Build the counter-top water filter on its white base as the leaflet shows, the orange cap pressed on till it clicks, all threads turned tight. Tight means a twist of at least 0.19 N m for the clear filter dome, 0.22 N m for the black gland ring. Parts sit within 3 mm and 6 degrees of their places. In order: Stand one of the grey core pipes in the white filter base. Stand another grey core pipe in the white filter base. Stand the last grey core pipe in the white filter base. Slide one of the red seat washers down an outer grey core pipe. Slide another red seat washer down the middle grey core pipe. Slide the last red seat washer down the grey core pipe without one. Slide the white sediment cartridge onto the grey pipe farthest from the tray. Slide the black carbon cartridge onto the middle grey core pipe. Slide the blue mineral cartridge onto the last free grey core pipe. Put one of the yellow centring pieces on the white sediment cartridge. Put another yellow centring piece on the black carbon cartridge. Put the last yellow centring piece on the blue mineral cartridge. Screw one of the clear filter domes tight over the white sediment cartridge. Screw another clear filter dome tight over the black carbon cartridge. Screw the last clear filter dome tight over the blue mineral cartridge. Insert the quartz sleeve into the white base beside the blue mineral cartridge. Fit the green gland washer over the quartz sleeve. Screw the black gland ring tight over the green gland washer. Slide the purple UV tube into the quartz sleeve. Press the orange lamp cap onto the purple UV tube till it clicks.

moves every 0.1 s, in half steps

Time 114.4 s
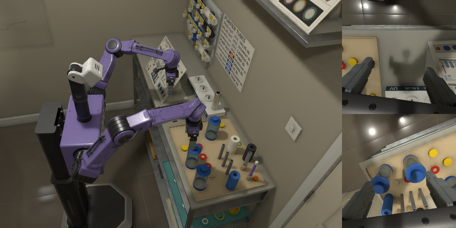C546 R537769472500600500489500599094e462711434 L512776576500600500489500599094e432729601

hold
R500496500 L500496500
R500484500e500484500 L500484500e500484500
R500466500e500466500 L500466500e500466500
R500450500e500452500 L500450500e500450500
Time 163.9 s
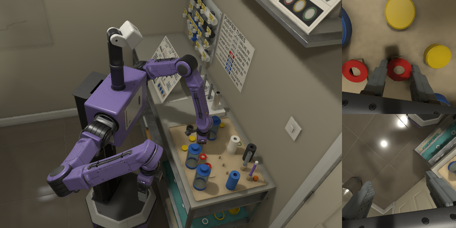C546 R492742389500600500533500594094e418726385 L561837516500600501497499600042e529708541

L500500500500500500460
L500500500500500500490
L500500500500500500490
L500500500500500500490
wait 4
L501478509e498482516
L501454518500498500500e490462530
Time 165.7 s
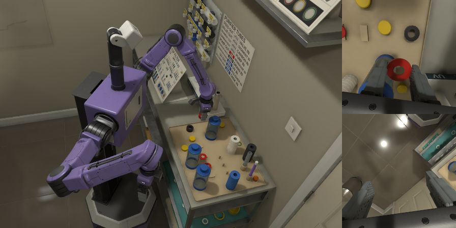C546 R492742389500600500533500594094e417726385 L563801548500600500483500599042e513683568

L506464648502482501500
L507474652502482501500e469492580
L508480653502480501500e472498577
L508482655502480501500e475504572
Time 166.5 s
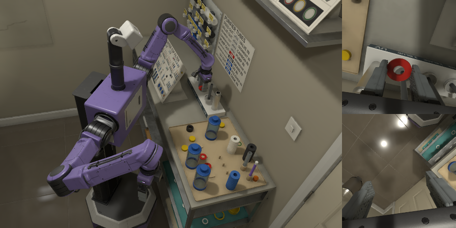C546 R492742390500600500533500594094e418726385 L565793603499600500460500592042e504682593

L508486655503480499500e531512487
L509490655503480499500e541522495
L509492657503480499500e538532522
L509496657502480501500
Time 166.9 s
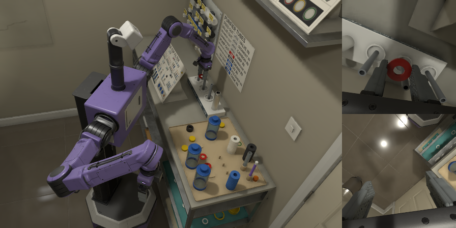C546 R492742389500600500533500594094e417726385 L567792631499600500449500586042e510686593

L508498655502482501500
L505500649503482499500
L504504632503484499500
L505510608503486499500
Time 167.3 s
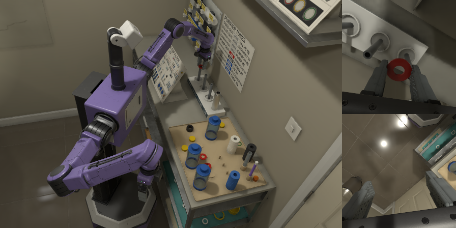C546 R492742390500600500533500594094e417726385 L568792656499600500440500580042e513695606

L504520575502490501500
L503526545
L501520520
hold
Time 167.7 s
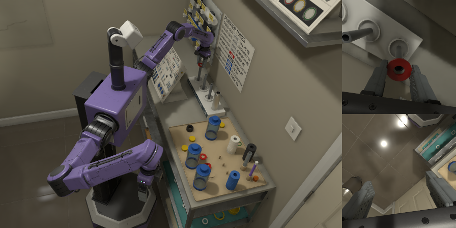C546 R492742390500600500533500594094e417726385 L568796664499600500437499578042e515702612

hold
hold
hold
L502506501
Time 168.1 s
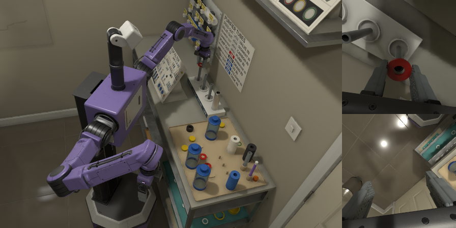C546 R492742389500600500533500594094e418726385 L568796664499600501437499578042e515702612

L501510503
L501512503
L500512500
L500510500
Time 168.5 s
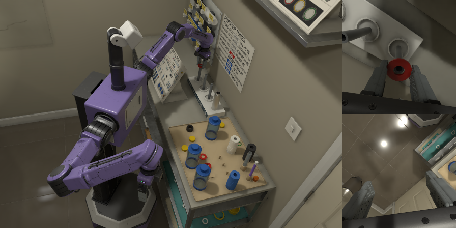C546 R492742389500600500533500594094e418726385 L568798665499600500437499578042e516703612

L498508499
hold
hold
hold
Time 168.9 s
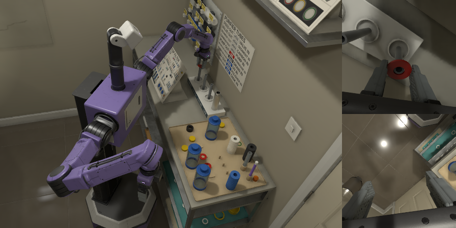C546 R492742389500600500533500594094e417726385 L568798665499600501437499578041e516704612

hold
hold
L500516500
L500532500
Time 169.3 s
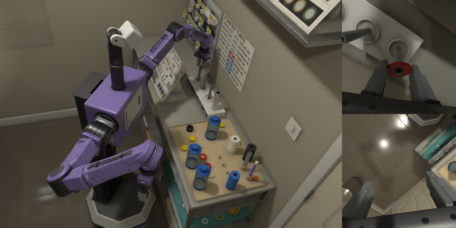C546 R492742389500600500533500594094e418726385 L568799665499600500437499578041e516704612

L502552501
L500570500
L503576503
L501568503
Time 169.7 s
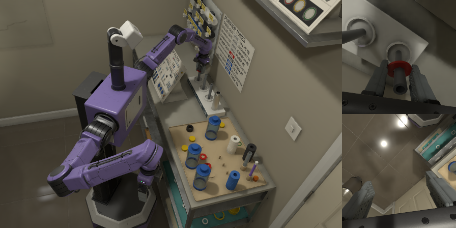C546 R492742390500600500533500594094e417726385 L568811665498600500437499578040e519709615

L498550499
L499532497501500498518
L499516497
L500508500
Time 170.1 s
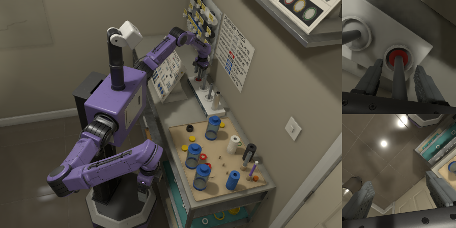C546 R492742389500600500533500594094e418726385 L568817665499600500437499578058e520714616

hold
hold
hold
hold
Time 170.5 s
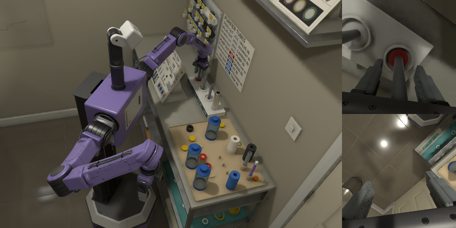C546 R492742390500600500533500594094e418726385 L568817665499600500437499578058e520714616

hold
hold
L500474500
L500448500
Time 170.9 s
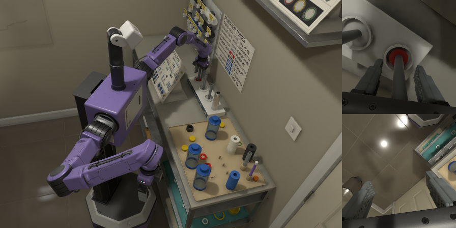C546 R492742390500600500533500594094e418726385 L568817665499600500437499578058e520713616

L500416500
L498404499
L499402497
L500416489
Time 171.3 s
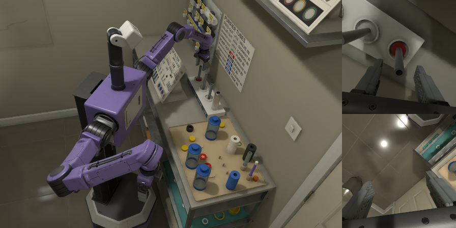C546 R492742389500600500533500594094e418726385 L568798664500600501437499578058e516704613

L500442463499498502500
L499470428498498504500
L497488391495496507500
L498494363492496508500
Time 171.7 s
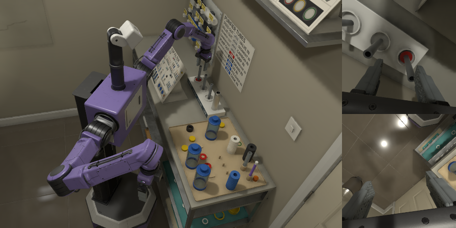C546 R492742390500600500533500594094e418726385 L568793650497600499436499577058e515696605

L497496345492496508500
L497498339492498508500
L496498336492498508500
L496500336492496508500
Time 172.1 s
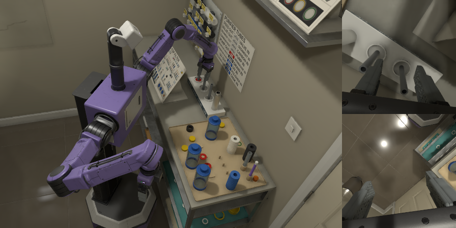C546 R492742389500600500533500594094e418726385 L568792621493600495434499576058e514688590

L496500336492496508500
L496500336492496510500
L496498336492496510500
L497498334491496507500
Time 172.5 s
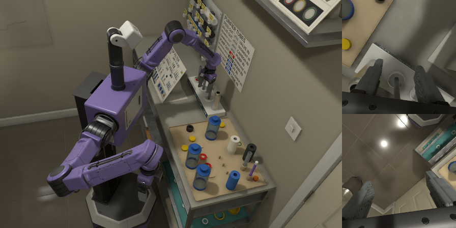C546 R492742389500600500533500594094e418726385 L567792592488599491432498574058e513684576

L499498335491496507500
L499498335491496507500
L498498337491498507500
L498500337491498507500
